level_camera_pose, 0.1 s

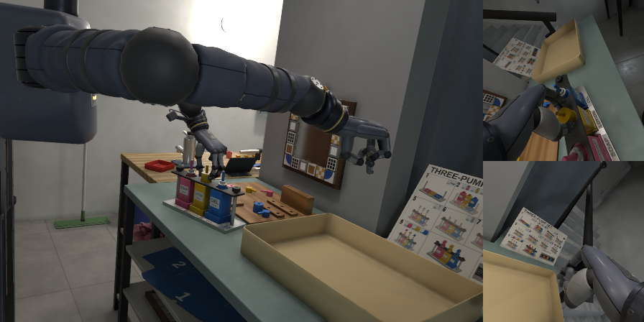R 285 160 775, 41 90 12, 87 -43 23, 0, tips 21 44 80, 18 47 124, 6 44 75, -10 40 66, -22 39 60. L -69 320 1167, 0 100 0, -84 0 54, 26, tips 16 -26 124, 24 -67 125, 6 -67 125, -10 -43 56, -22 -41 51. Base. Camera 456, 3 22 97, 99 -12 0
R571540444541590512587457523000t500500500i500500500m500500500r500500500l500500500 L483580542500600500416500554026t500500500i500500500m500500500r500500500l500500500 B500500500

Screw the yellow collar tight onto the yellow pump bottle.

Ri500501501l500499500 L483580541500600500413500548026t500501500i500499500m500499500r500501500l501501501
